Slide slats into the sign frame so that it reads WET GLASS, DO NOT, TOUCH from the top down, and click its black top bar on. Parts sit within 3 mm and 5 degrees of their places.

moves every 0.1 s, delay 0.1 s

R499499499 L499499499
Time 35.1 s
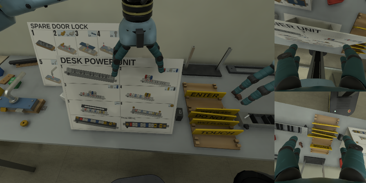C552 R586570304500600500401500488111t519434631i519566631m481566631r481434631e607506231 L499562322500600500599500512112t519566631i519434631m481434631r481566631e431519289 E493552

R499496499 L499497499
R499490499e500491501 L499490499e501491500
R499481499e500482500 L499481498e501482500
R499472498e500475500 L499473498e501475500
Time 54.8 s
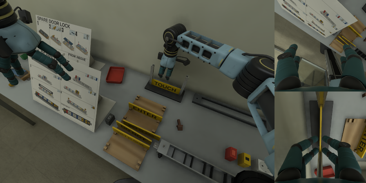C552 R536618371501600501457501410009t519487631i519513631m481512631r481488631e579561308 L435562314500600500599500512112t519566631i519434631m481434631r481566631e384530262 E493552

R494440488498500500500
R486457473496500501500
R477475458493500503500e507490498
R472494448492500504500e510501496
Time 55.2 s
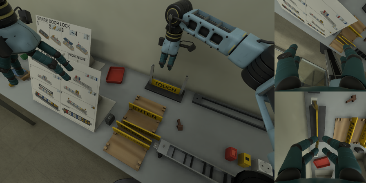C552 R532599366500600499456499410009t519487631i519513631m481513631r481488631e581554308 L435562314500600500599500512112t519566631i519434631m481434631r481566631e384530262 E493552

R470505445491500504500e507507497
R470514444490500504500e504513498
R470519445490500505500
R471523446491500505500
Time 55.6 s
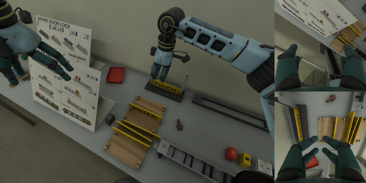C552 R522601347496599490457489411009t519487631i519513631m481513631r481488631e584555307 L435562314500600500599500512112t519566631i519434631m481434631r481566631e384530262 E493552

R471525447491500505500
R471526447491500505500
R471526447491500505500
R472526448491500504500
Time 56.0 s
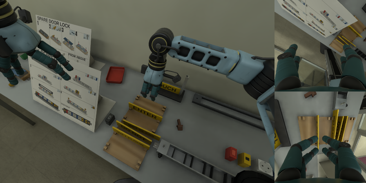C552 R511609329491598480458478412009t519487631i519513631m481513631r481488631e585561306 L435561314500600500599500512112t519566631i519434631m481434631r481566631e384530262 E493552

R473527449492500504500
R477530457493500504500
R482533467494500504500
R489532479
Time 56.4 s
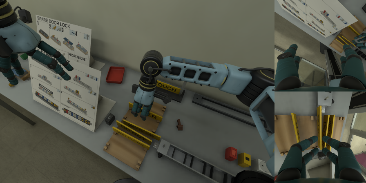C552 R503619312487595472459469414009t519487631i519513631m481513631r481488631e583567305 L435562314500600500599500512112t519566631i519434631m481434631r481566631e384530262 E493552

R494528488
R499518494
R500508497
hold
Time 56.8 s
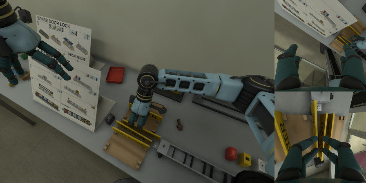C552 R500628308485594469459466415009t519487631i519513631m481513631r481488631e582573304 L435562314500600500599500512112t519566631i519434631m481434631r481566631e384530262 E493552

hold
R501504500
R501508501
R501512500
R501512499
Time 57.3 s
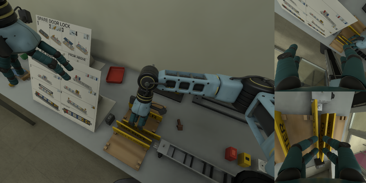C552 R500630308485594469459466415009t519487631i519513631m481513631r481488631e582574304 L435562314500600500599500512112t519566631i519434631m481434631r481566631e384530262 E493552

R501511499
R501510500
R501509501
R501508502
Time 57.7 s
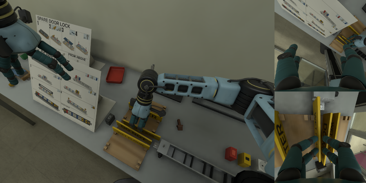C552 R500634308485594469459466415009t519487631i519513631m481513631r481488631e582575303 L435562314500600500599500512112t519566631i519434631m481434631r481566631e384530262 E493552

R502508502
R502508502
hold
R501502500
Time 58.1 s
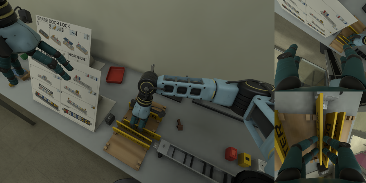C552 R501637309485594469459466415009t519487631i519513631m481513631r481488631e582576303 L435562314500600500599500512112t519566631i519434631m481434631r481566631e384530262 E493552

hold
hold
Rt500505500i500495500m500496500r500504500
hold
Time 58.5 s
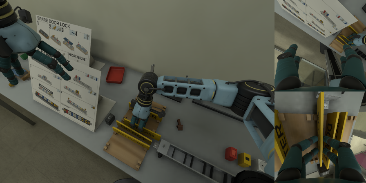C552 R501638310485594469459466415009t519487631i519513631m481513631r481488631e581576303 L435562314500600500599500512112t519566631i519434631m481434631r481566631e384530262 E493552

Rt500505500i500495500m500496500
Rt500501500i500499500m500495500
Rt500506498i500491496m500492497r500508497
Rt500511494i500482491m500484492r500516492
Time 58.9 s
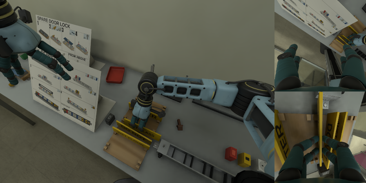C552 R501638310485594469459466415003t519491632i519510632m481510631r481490631e581576303 L435562314500600500599500512112t519566631i519434631m481434631r481566631e384530262 E493552

Rt500516491i500475486m500478487r500524487
Rr500523487
R501495500i500477487
R502487503t500514493
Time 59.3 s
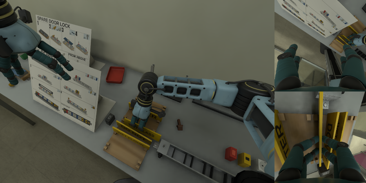C552 R501638310485594469459466415000t519492630i519508631m481508631r481491630e582576303 L435562314500600500599500512112t519566631i519434631m481434631r481566631e384530262 E493552

R503476504
R502466502
R501463502501500499500
R499467504504501498500
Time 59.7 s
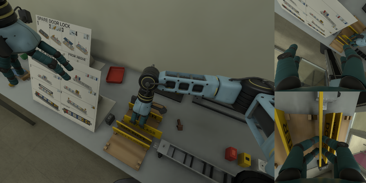C552 R501631311485594470459466415000t519492630i519508631m481508631r481491630e582574304 L435562314500600500599500512112t519566631i519434631m481434631r481566631e384530262 E493552

R498476509508501495500
R498487513513501493500
R497494516516501492500
R497498516517501492500
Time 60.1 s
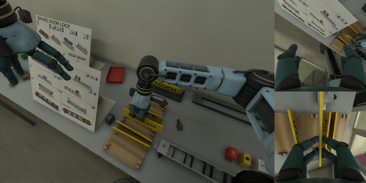C552 R501622314489597478457475413000t519492630i519508631m481508631r481491630e581569306 L435562314500600500599500512112t519566631i519434631m481434631r481566631e384530262 E493552

R497501515516501492500
R498505512513501494500
R499507508509501496500
hold
